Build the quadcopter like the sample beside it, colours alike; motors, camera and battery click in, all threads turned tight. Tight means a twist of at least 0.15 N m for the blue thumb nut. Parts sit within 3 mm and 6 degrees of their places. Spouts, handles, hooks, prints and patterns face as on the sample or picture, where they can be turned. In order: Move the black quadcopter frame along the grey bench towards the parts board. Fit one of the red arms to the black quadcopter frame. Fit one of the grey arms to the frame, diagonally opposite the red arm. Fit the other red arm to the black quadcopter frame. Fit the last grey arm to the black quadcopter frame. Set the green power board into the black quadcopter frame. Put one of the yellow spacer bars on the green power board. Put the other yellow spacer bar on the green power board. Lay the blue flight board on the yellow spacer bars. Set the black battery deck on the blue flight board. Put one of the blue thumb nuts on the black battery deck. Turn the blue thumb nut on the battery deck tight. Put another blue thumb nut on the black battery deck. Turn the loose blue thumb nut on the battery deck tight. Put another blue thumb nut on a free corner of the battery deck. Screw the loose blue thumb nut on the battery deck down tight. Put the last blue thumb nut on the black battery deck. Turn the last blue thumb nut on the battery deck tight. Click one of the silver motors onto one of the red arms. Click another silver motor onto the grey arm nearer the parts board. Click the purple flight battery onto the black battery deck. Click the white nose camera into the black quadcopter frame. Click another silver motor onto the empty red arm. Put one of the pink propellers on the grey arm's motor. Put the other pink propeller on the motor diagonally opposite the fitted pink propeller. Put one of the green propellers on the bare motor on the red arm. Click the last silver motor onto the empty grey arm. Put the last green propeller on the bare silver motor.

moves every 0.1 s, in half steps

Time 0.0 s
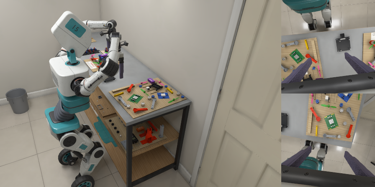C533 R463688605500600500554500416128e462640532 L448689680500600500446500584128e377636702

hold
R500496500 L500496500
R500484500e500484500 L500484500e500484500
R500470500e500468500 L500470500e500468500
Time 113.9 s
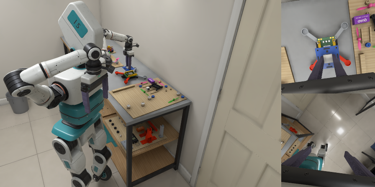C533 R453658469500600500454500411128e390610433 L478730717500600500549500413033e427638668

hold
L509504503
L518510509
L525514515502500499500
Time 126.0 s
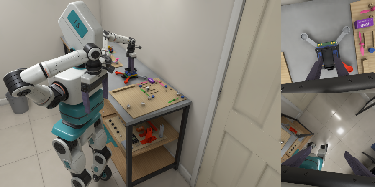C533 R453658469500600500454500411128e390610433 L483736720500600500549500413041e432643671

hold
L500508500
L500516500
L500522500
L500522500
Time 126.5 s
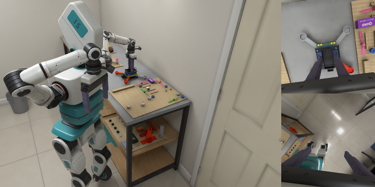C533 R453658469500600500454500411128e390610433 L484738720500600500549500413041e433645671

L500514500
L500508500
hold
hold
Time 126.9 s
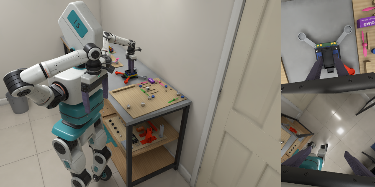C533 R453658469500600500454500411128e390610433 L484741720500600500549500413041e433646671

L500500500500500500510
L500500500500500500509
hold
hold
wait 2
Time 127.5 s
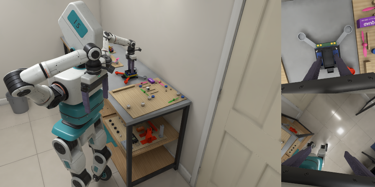C533 R453658469500600500454500411128e390610433 L484741720500600500549500413050e433646671

hold
hold
L500490500e493504500
L501476494500498500500e491492497
L510466476500492500500e490476492
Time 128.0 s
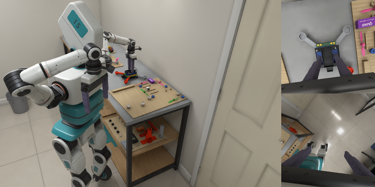C533 R453658469500600500454500411128e390610433 L484737719500600500550500414050e432645671

L523464452500484500500
L535482427500476500500
L543504407500468500500
L548518401499466498500
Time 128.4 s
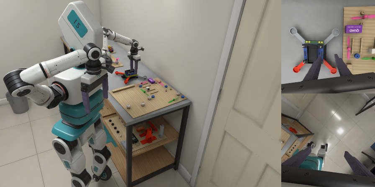C533 R453658469500600500454500411128e390610433 L491735705500600501564501423050e432637669

L547526402497466499500
L545532403497466499500e532490500
L545534406500468500500e537496501
L538530418500472500500
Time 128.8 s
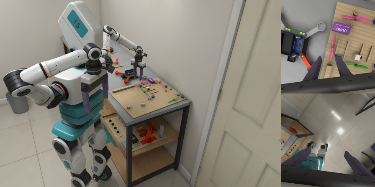C533 R453658469500600500454500411128e390610433 L502742681500600501582500443050e439634668

L533526431499476498500
L524518450499480498500
L517512464500486500500
L512506479500492500500
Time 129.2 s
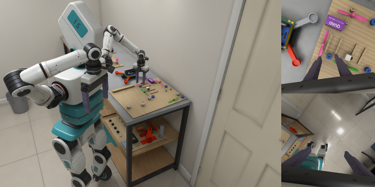C533 R453658469500600500454500411128e390610433 L506745671500600501589500454050e446633668

L505504489
L502502496
hold
hold
L498508501500498500489
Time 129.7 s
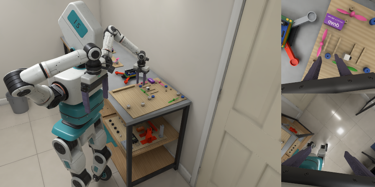C533 R453658469500600500454500411128e390610433 L507746670500600500589500455050e447633668

L499516503500496500500
L499522503
L500522500
L500516500
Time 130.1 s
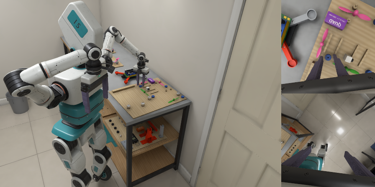C533 R453658469500600500454500411128e390610433 L507750671500600500590500457039e449635668

L500508500
L500504500
hold
hold
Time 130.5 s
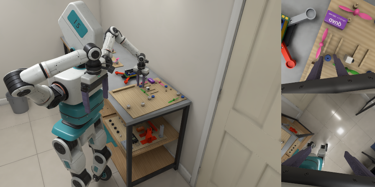C533 R453658469500600500454500411128e390610433 L507751671500600500590500456039e449635669

hold
L498500501500498500461
hold
hold
hold
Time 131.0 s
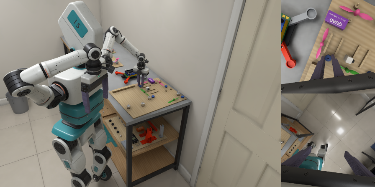C533 R453658469500600500454500411128e390610433 L507751671500600500590500457024e449635668

hold
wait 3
L500490500
L500478500
L498458501
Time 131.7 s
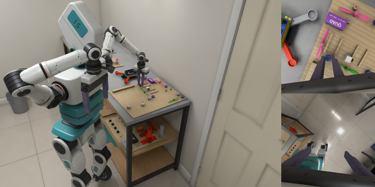C533 R453658469500600500454500411128e390610433 L507748671500600500590500457024e448634668

L495442506499496498500e467484494
L480442524498486501500e454482493
L466452543498474501500
L460468554500468500500
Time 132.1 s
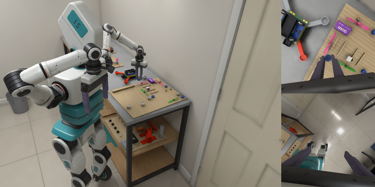C533 R453658469500600500454500411128e390610433 L501736677500600500595500470024e440630666

L457482557500466500500
L456488560500464500500
L454488561500464500500
L454488561501466502500
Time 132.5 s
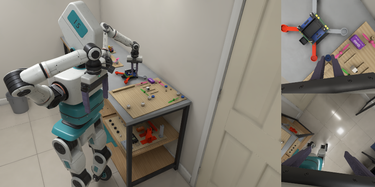C533 R453658469500600500454500411128e390610433 L492733690500600500600499496024e433628664

L455488558501466502500e476502497
L459488553500468500500e477504499
L464490547500472500500e484502499
L472492537501480502500
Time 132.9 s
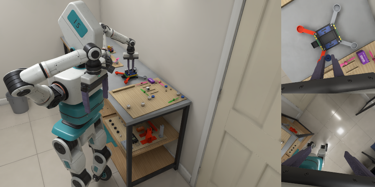C533 R453658469500600500454500411128e390609433 L483731701500600500598500519024e429628664

L481496525501486502500
L489498515500490500500
L494498509
hold
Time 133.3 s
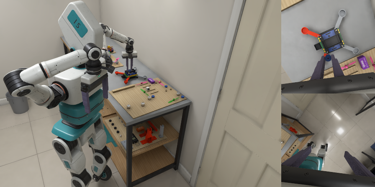C533 R453658469500600500454500411128e390610433 L481731704500600500597500525024e428628664

hold
L500500500
hold
L498500501
L497504507500498500500
L496506515
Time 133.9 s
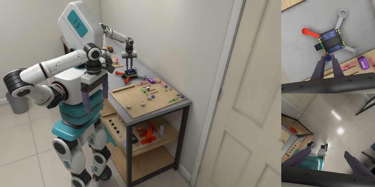C533 R453658469500600500454500411128e390609433 L480731705500600500597500525024e428629664

L496510515
L496514512
L497514507
L499512503
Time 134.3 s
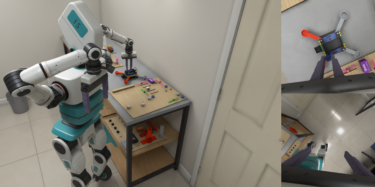C533 R453658469500600500454500411128e390609433 L480734708500600500597500525024e429631665

L500512500
L500514500
L500516500
L500514500
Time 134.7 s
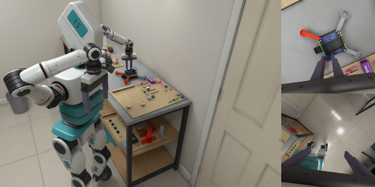C533 R453658469500600500454500411128e390609433 L480737708500600500597500525024e429632666

L500512500
L500508500
L500508500
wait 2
L500508500500516500500
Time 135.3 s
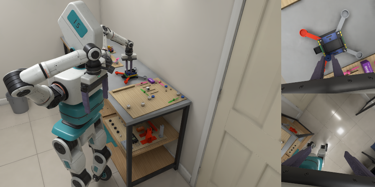C533 R453658469500600500454500411128e390609433 L480737708500600500597500525024e430632666

L500508500500538500500
L500508500500566500500
L500508500500590500500e479526505
L500508500500600500500e477530506
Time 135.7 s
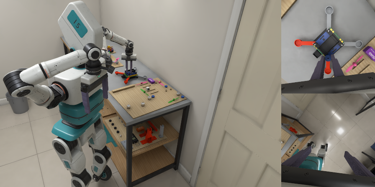C533 R453658469500600500454500411128e390610433 L480737708500600500598500480024e427635667

L500508500500602500500e479528505
L500508500500604500500
L500508500500604500500
L500508500500604500500
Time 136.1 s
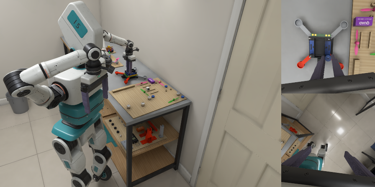C533 R453658469500600500454500411128e390610433 L480737708500600500557500418024e424640668

L500508500500604500500e485524503
L500508500500604500500e482526503
L500508500500604500500e487522502
L500508500500604500500e489522502
